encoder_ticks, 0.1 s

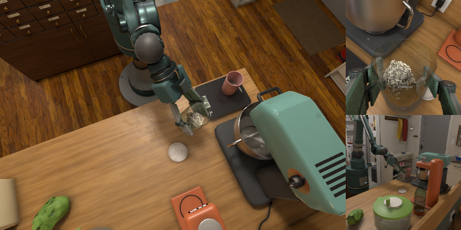R joints 6 15 145 25 52 -54, 789 23 133, 65 26 -72, 56 -80 21, 86. Torso joints 190. Camera 948 -135 806, -30 13 -95, 38 92 1
2113,2221,3702,2327,2639,1430,86,190

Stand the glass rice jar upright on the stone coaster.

2171,2268,3731,2464,2662,1354,76,190
